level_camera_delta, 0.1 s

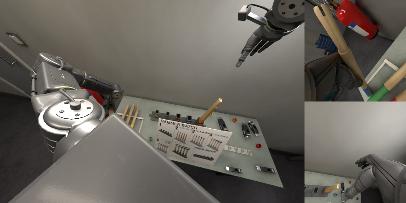R 319 208 333, 0 100 0, 63 0 78, 81, tips 13 -10 103, 18 89 104, 3 90 105, -11 90 102, -24 88 86. L -306 658 380, 4 93 -35, 96 -13 -25, 17, tips 13 -19 105, 13 -59 105, 5 -38 53, -8 -36 47, -18 -35 43. Base. Head 39 55. Camera 835, 0 82 57, 100 0 0

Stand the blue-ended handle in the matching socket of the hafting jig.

R500500500 L508479503509518497485t501485497i502514496m500500500r500501501l500500500 B500500500
